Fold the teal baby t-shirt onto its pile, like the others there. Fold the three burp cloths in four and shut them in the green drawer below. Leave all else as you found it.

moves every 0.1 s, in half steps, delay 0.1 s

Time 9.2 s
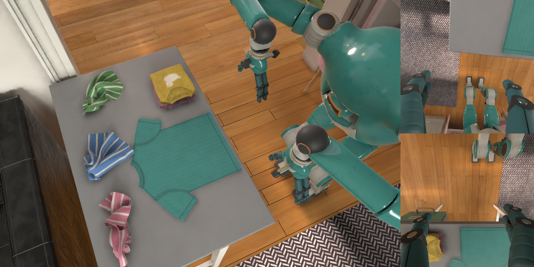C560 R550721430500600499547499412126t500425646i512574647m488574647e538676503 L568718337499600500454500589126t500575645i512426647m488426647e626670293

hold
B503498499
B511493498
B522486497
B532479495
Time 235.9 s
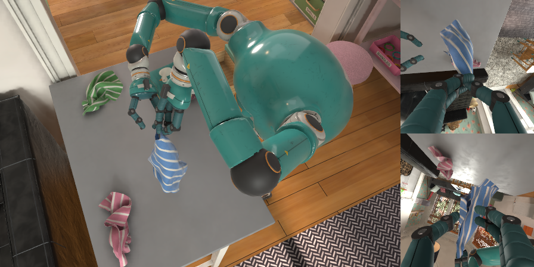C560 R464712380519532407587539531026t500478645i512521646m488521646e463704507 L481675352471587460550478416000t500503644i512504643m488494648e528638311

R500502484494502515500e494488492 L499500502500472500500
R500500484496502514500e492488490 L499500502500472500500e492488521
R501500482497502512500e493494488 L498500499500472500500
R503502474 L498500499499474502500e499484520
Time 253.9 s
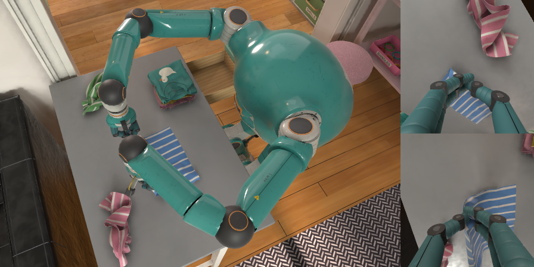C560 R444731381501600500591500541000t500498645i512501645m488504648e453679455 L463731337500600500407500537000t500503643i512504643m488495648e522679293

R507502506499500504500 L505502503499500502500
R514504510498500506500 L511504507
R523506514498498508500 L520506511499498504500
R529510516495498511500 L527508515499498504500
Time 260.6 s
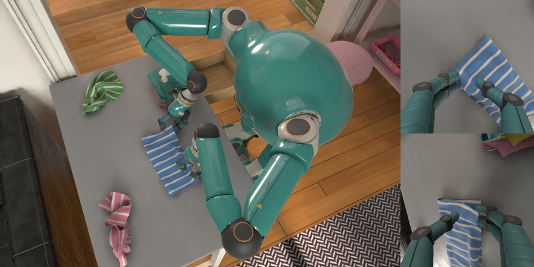C560 R476750400458589482578546543028t500477645i512522646m488522646e452686467 L497751355481598492406484528029t500524646i512478646m488478647e528687288

R504490501504500493500 L502494499502500494500
R501480502505500489500 L502486499503500490500
R499464502509500482500 L503472497506500487500
R496454499511500474500e508458519 L499460496508500484500
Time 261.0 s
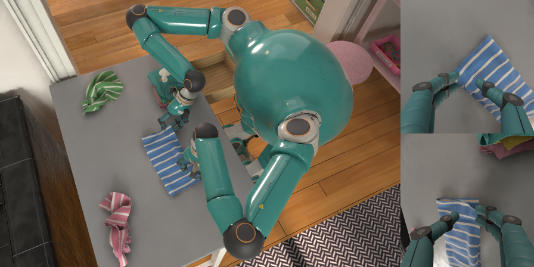C560 R476747401464592484581539544028t500477645i512522647m488522646e452682469 L498748354486599493405488529029t500524646i512478646m488478647e529684288

R489450495511500474500 L491452496509500482500
R484452492511500476500 L483448495507500483500
R486466492509500480500 L484460498506500487500
R487478494506500487500 L486470498504500493500
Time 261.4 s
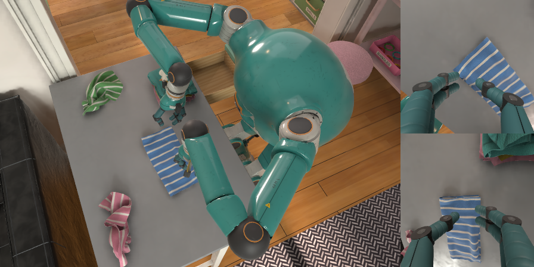C560 R475737400482598492586520546028t500477645i512522647m488522646e453676472 L497738354498600499404498528029t500524646i512478646m488478647e530679288

R492490498
R498496499501500498500 L498494499
hold
hold
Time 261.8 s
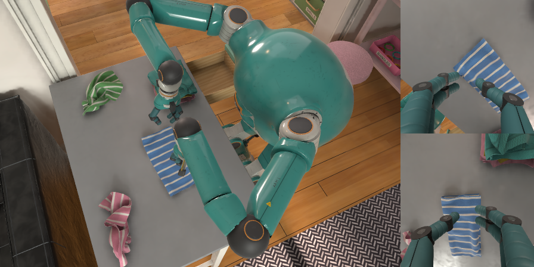C560 R474735399486599494587515547028t500477645i512522647m488522646e453675472 L495735353500600500404500528029t500524646i512478646m488478647e530679288

R494502498502496501500t500499500i500501500m500501500 L500502500500494500500i500499500m500499500
R489502495502492499500 L501502502500486500500
R484500492502486499500 L501500504500476500500
R482500489502480499500 L500500506500468500500
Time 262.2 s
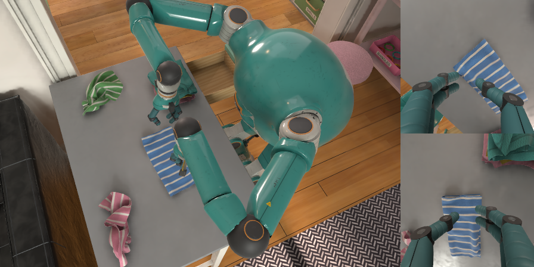C560 R472735399487599494585514551029t500476645i512523647m488523646e453676472 L496736354500600500402500521029t500524646i512477646m488477647e530679288

R479500486503476497500 L502500509500464500500
R479502484503474497500 L502500509500462500500
R479502484503474497500 L502502509501462498500
R481502485505474497500 L501502511501462498500
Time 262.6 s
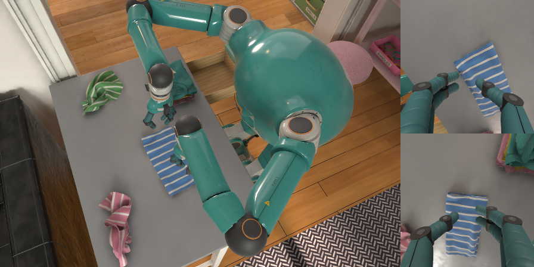C560 R468736396490599494575511565030t500476645i512523647m488523646e453677470 L496736355500600500400500494030t500524646i512477646m488477647e529679289

R482502483505474497500 L499502510498462499500
R482502483503474497500 L499502510498462499500e488492507
R484502483503474497500 L499502510500462500500
R486502484503476497500 L497502510500462500500
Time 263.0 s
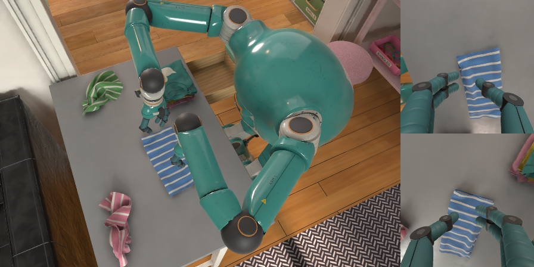C560 R464736392494600496561507579030t500476645i512523647m488523646e453679467 L496736358500600500406500466030t500524646i512477646m488477647e526678291

R488502484503476497500 L497502512500462500500
R490502485503474497500 L497502512500462500500
R492502483503474497500 L497502512500462500500
R492502483504474499500 L497504512500462500500
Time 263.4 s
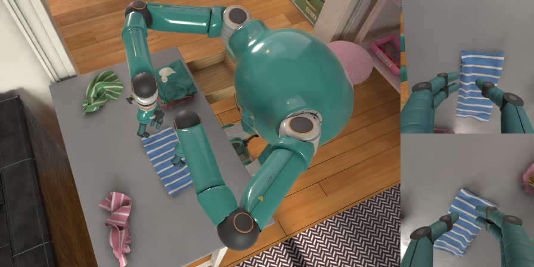C560 R461736388498600498543503590030t500476645i512523647m488523646e452680464 L495737360500600500421500438030t500524646i512477646m488477647e524678292

R493504486504474499500 L495504511500462500500
R497504487503476497500 L495504511500462500500
R499504487503476497500 L495504511500462500500e489492510
R502504486503474497500 L494504513501462502500
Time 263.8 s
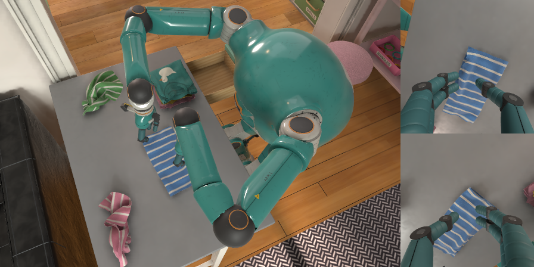C560 R461737385500600500526500597030t500476645i512523647m488523646e453681459 L494738363500600500442500419030t500524646i512477646m488477647e522678294

R502504486501474496500 L494504513501462504500
R504506485501474496500 L494506513501462504500
R503508482501474496500 L492508514501462504500
R505510481501474496500 L494510515501462504500
